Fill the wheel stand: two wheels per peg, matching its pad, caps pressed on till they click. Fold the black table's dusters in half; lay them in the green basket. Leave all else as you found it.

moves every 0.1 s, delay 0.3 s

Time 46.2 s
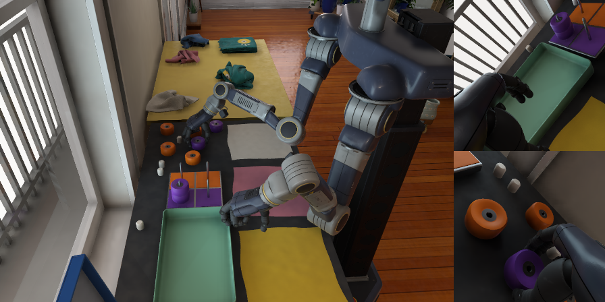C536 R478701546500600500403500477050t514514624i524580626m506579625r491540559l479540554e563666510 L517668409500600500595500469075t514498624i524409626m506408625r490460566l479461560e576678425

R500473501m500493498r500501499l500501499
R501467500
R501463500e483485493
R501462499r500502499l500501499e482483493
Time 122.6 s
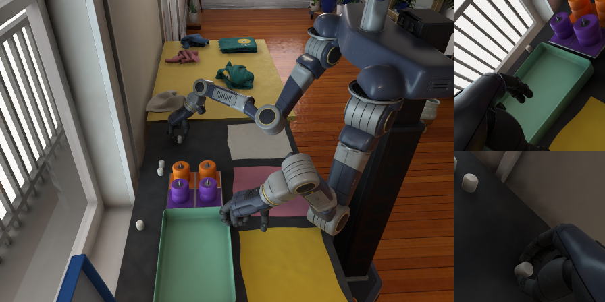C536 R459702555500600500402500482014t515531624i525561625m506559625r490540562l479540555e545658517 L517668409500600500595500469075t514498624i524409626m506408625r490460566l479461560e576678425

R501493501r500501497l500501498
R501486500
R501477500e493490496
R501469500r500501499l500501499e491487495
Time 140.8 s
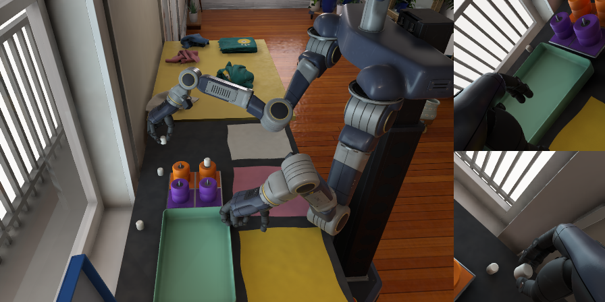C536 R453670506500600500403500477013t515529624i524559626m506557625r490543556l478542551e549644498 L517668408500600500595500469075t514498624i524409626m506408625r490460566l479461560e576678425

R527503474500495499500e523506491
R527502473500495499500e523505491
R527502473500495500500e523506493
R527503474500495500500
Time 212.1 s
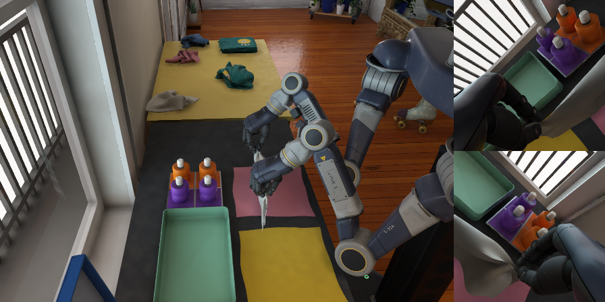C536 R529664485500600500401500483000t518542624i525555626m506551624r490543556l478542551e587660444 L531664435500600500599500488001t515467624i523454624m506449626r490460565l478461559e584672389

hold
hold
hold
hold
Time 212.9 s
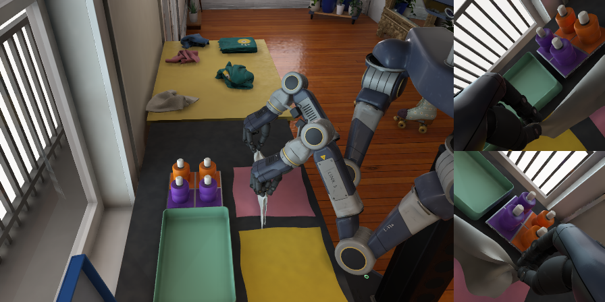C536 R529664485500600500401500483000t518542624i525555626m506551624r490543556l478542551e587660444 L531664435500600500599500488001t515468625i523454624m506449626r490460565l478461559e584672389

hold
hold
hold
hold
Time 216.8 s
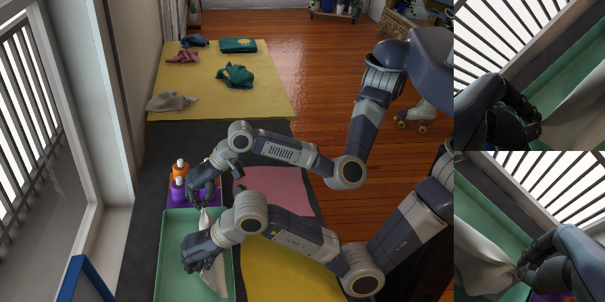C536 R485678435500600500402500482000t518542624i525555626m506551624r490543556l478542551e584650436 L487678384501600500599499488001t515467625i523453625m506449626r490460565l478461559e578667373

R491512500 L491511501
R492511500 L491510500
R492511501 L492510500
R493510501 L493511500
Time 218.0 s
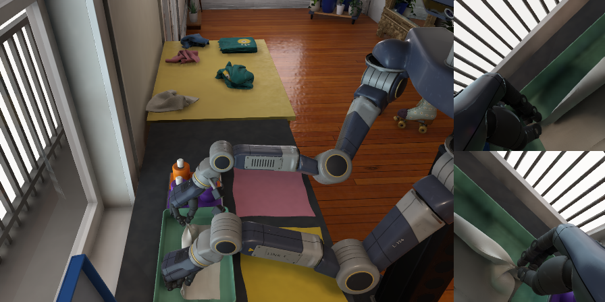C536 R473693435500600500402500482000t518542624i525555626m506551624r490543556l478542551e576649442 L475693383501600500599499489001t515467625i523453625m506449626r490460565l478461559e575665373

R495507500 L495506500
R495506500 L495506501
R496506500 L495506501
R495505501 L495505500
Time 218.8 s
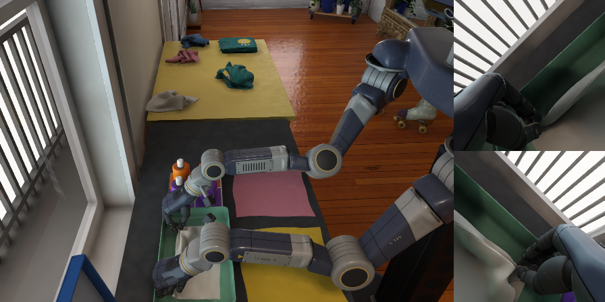C536 R468700434500600500402500482000t518542624i525555626m506551624r490543556l478542551e571648446 L469700383500600500599500489001t515467625i523453625m506449626r490460565l478461559e571662374

hold
L501499501
hold
hold
L501498502
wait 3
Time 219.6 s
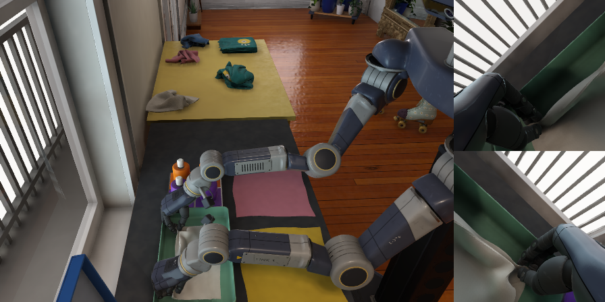C536 R467700434500600500402500482000t518542624i525555626m506551624r490543556l478542551e571648446 L469700383500600500599500489001t515467625i523453625m506450625r490460565l478461559e571662374

Rt498510496i497492497m499497498 Li501498501m500499500
Rt497500499i498500499m500505500r500499502l501498503 Lt500501500i501491502m501493500
Rt497489501i499509500m500513501r500498507l501498506 Lt500504500i501485502m501487500r500500501l501500501
Rt497486501i500511499m500515501r500498509l501498507 Lt500506500i501482501m500486500
R501499501t498486501i500511500m500513501 Li500488500m500488500
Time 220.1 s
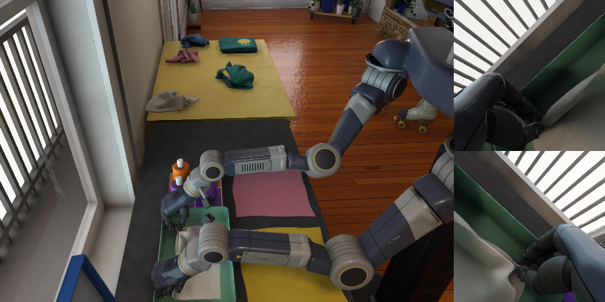C536 R467700434500600500402500482000t518542624i524555626m506551624r490542557l478541551e571648446 L469700384500600500599500489003t515467624i524451625m506448625r490460565l478461559e571662374

Rt499493500i500505500r500500504l500499503 Li500494499m500494500
Rt500498500m500502500 Lm500497500
hold
hold
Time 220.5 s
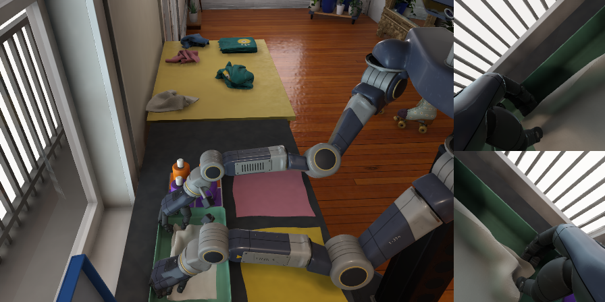C536 R467700435500600500402500482024t515527625i524566626m506567625r490540565l479539559e571648446 L469700384500600500599500489024t515472624i524434626m506433625r490460566l479461560e571662374

hold
R501493501 L501494500
R502487501m500499500 L501488500
R502484500 L502483501m500501500
R503482500 L503482501
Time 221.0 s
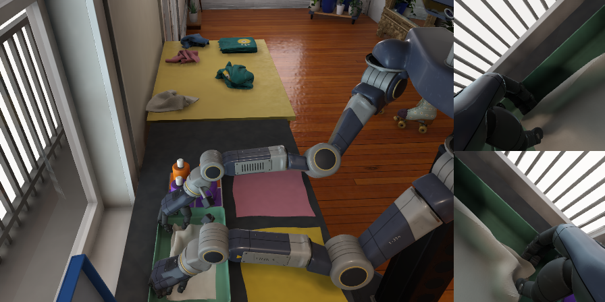C536 R467699435500600500402500482024t515527625i524566626m506567625r490540566l478539559e571647446 L469699384500600500599500488025t515473624i524434626m506432625r490460566l479461560e571662374

R506480501 L505480501
R509479501e504495492 L509478501
R514478502e507496489 L514478501
R519478502 L519478501
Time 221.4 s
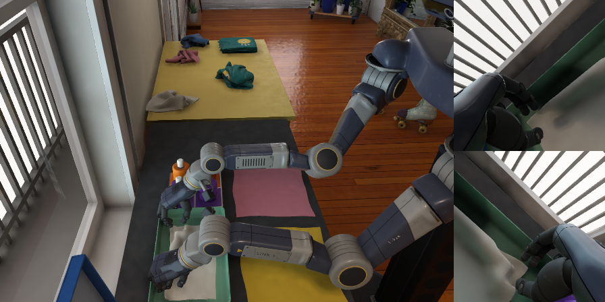C536 R468691435499600500402499482024t515527625i524566626m506566625r490540566l478539559e572646444 L470692384500600500599500489025t515473624i524434626m506433625r490460566l479461560e571661374

R523478502 L522478502
R524479502 L524478502
R523480502 L523480502
R521482502 L521482502
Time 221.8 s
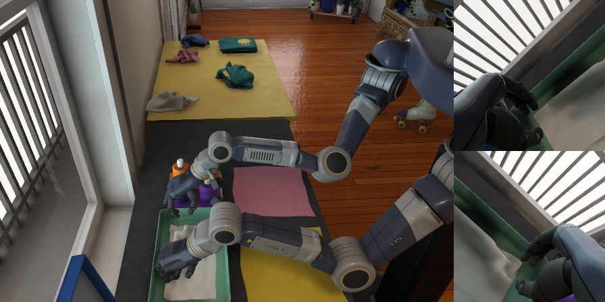C536 R476682435499600500402499482024t515527625i524566626m506566625r490540566l478539559e578647438 L477682384500600500599500489025t515473624i524434626m506433625r490460566l479461560e573664373

R516486501 L516486502
R511490501 L511490502
R506495501 L506495501
hold
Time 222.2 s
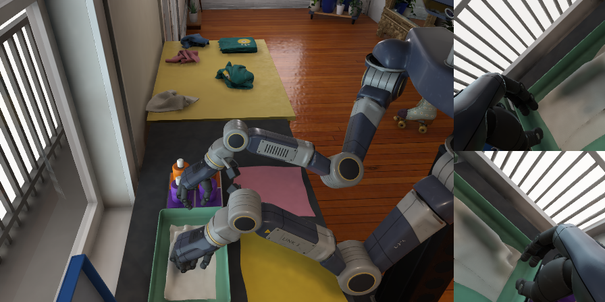C536 R485674435499600500402499482024t515527625i524566626m506566625r490540566l478539559e583648435 L486674384500600500599500489025t515473624i524434626m506433625r490460566l479461560e576666373

L501499501
hold
R500500501 L501500501
R499505501 L499505501
R497511500 L497511501
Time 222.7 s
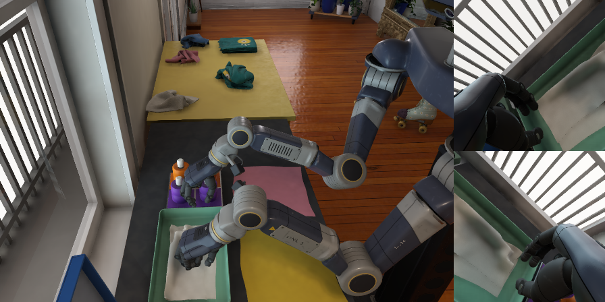C536 R486673435500600500402500482024t515527625i524566626m506566625r490540566l478539559e584648435 L487673384500600500599500489025t515473624i524434626m506433625r490460566l479461560e576666373

R496518499 L495518501
R495523498 L494523500
R494525498 L494525500
R494525498e497502504 L494525500
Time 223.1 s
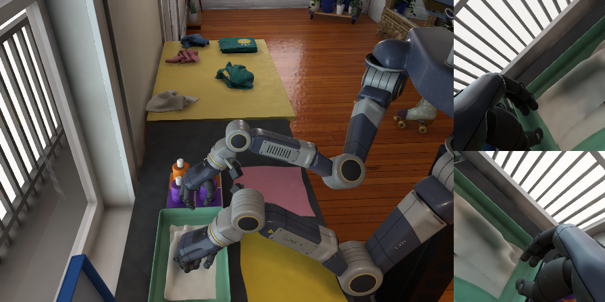C536 R484678435500600500402500482024t515527625i524566626m506566625r490540566l478539559e584650436 L486678384500600500599500489025t515473624i524434626m506433625r490460566l479461560e577667373

R494524498 L494524500
R494522499 L495523501
R496518499500500500500 L496518501
R498513499 L497512501
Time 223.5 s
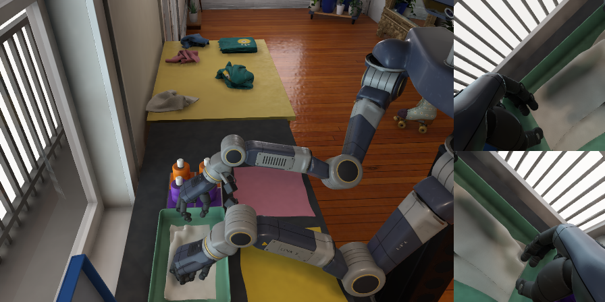C536 R481689433500600500402500482024t515527625i524566626m506566625r490540566l478539559e583652438 L483689384501600500599499488025t515473624i524434626m506433625r490460566l479461560e579668374

R499506500 L499506500
R500501501
hold
hold
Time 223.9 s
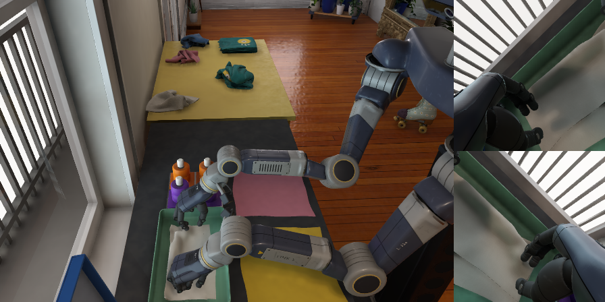C536 R479696433500600500402500482024t515527625i524566626m506566625r490540566l478539559e582653440 L481696384500600500599500488025t515473624i524434626m506433625r490460566l479461560e580669374

R501502501 L501501501
R501505501 L501504501
R501506501 L501506501
R501505501 L501506501
R501505501 L501505501
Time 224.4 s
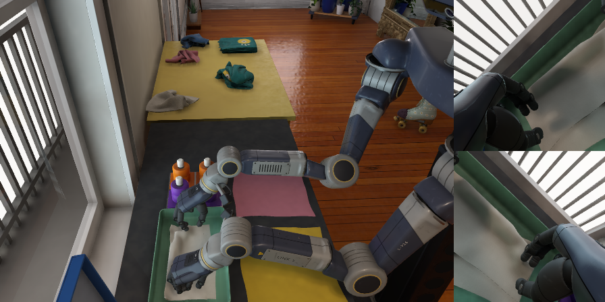C536 R479697433500600500402500482024t515527625i524566626m506566625r490540566l478539559e582653440 L481696384500600500599500489025t515473624i524434626m506433625r490460566l479461560e580669374

R501506500 L501505501
R501506500 L501506501
R501505501 L501505501
R501503501 L501502500
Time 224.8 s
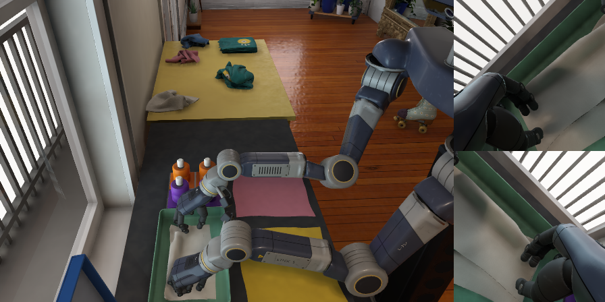C536 R479699433500600500402500482024t515527625i524566626m506566625r490540566l478539559e582654441 L481699384500600500599500489025t515473624i524434626m506433625r490460566l479461560e581670374

L501500500
hold
hold
R503500501 L502499501
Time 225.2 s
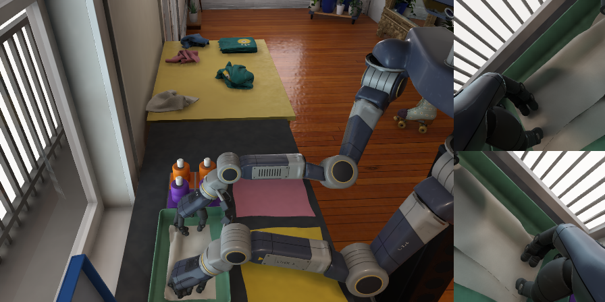C536 R479701433500600500402500482024t515527625i524566626m506566625r490540566l478539559e582654442 L481701384500600500599500488025t515473624i524434626m506433625r490460566l479461560e581670374

R505500501 L504499501
R505500501 L505499501
R505500501t500499500 L505499501
R505500501 L504500501
R505500501 L504500501
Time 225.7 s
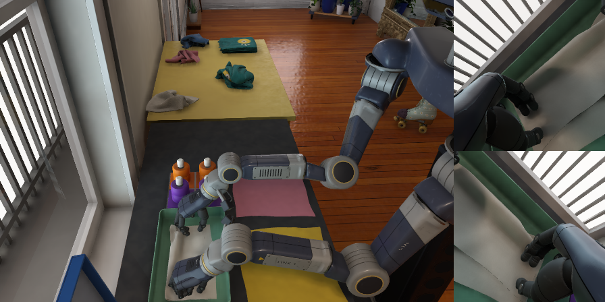C536 R480701433500600500402500482023t515528624i524566626m506566625r490540566l478539559e583655441 L482701384500600500599500489024t515473624i524434626m506433625r490460566l479461560e582671374

R504500501 L505500501
R504500501t500499500 L505500501
hold
R502500501t501498500 L501499500
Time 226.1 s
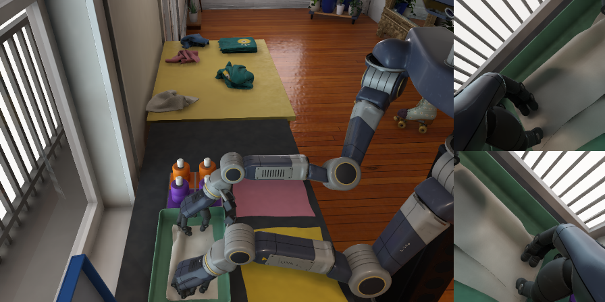C536 R482701433500600500402500482023t515528624i524566626m506566625r490540566l478539559e585656441 L483701384500600500599500489024t515473624i524434626m506433625r490460566l479461560e584672374

hold
hold
R499500500t500499500m501501501 L499499501
R497500500 L497499500
R495500501 L495499500
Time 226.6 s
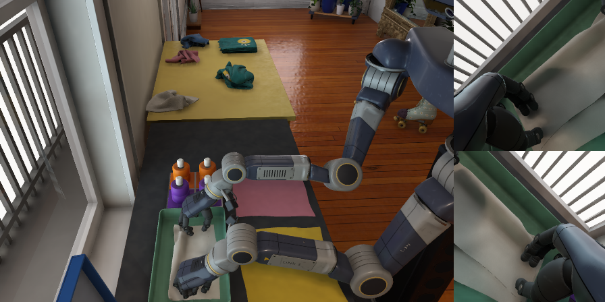C536 R483701433500600500402500482024t515527624i524566626m506566625r490540566l478539559e585656441 L484701384500600500599500489024t515473624i524434626m506433625r490460566l479461560e584672374

R495500501 L495499500
R496500500 L496500501
R497499500m500502500 L497499501
Rt500501500 L498499501
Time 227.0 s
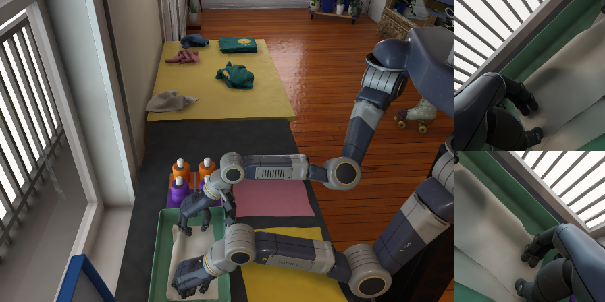C536 R481701433500600500402500482025t515526624i524566626m507566625r490540566l478539559e583655442 L482701384500600500599500489024t515473624i524434626m506433625r490460566l479461560e582671374

R499500501m499502500
hold
hold
R502493500t499498501i500502500m500503501 L502497501t500502500i500499500m500498500
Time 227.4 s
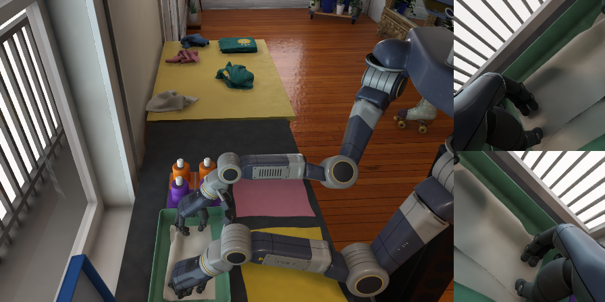C536 R480701433500600500402500482025t515527624i524566626m507566625r490540566l478539559e582655442 L481701384500600500599500489024t515473624i524434626m506434625r490460566l479461560e581670374

R503485500t499489501i500511500m500513501 L502494501t500509500i500491500m500491500
R503478500t500481500i500519500m500519500e500493493 L502492500t500509500
R505476501t500480499i500520499m500519499e499492492 L502491500
R507476502m500511499 L502491501
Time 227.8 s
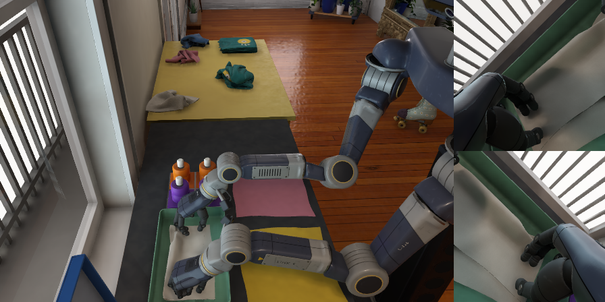C536 R480699433500600500402500482027t515526625i524567626m506569626r490540566l478539559e583654441 L481701384500600500599500489026t515474624i524433626m506432625r490460566l479461560e581670374

R510479503i500506500 L502491502
R515484505t500498500 L502493504
R520487506 L502494506500499501500
R527487507 L503495507
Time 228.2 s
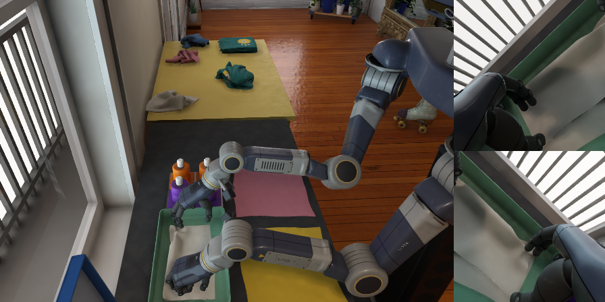C536 R482690433500600500402500482069t515505624i524589625m506589625r490540566l478539559e584652438 L482697384500600500599500489042t515482624i524425626m506425625r490460566l479461560e581670374

R533485509 L504497508500499501500e501501499
R537484510 L504499509500499501500
R539484511e524508497 L503499511500498501500
R540484514e523507498 L503499513500498501500
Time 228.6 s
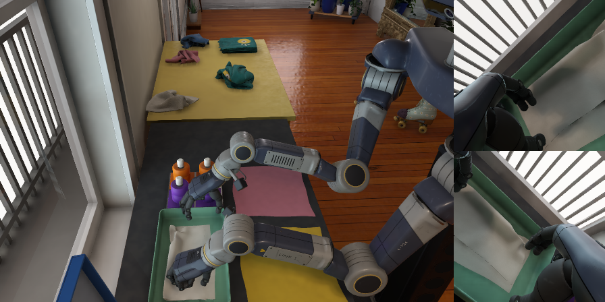C536 R492683435500600500402500482070t515504624i524590626m506589625r490540566l478539559e592656436 L482695386499600500599501490042t515482624i524425626m506425625r490460566l479461560e581670375

R539485518 L504499513500498502500
R535490526 L504499513500498502500
R530495533 L503499513500498501500
R523500538 L503500514500498501500
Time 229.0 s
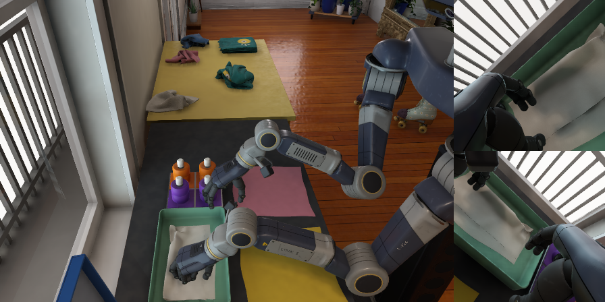C536 R509676440499600500402499482070t515504624i524590626m506589625r490540566l478539559e603661436 L483695391497600500600503492042t515482624i524425626m506425625r490460566l479461560e583671376

R517503542e499508510 L504500514500498501500
R515504544e496507510 L504499513500498502500
R515504543e494508512 L504499513500498502500
R515505543e493508513 L504500513500497501500
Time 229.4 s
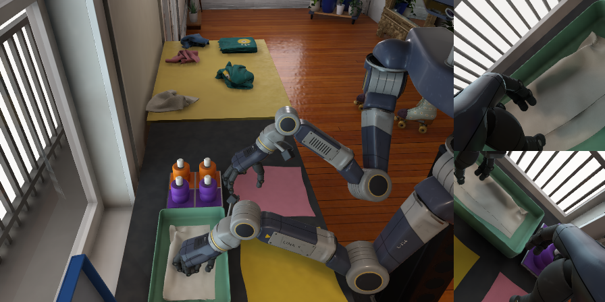C536 R521675455499600500402499482070t515504624i524590626m506589625r490540566l478539559e606666441 L485695397496600500600504496042t515482624i524425626m506425625r490460566l479461560e584672378

R515505542e492507513 L503499513500497501500
R515505542e490506514 L504499513500498501500
R515505543e488506514 L504499512500498502500
R515504542e485505514 L504500512
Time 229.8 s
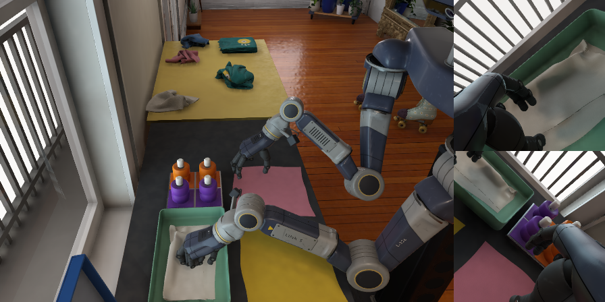C536 R527677473500600500402500482070t515504624i524590626m506589625r490540566l478539559e604669447 L486695402493600500600507500042t515482624i524425626m506425625r490460566l479461560e586673380

R515504541e484504515 L503501510500499501500
R513504536e485502514 L502502507
R511504530e486501513 L502504505500499500500
R509503522 L502505502
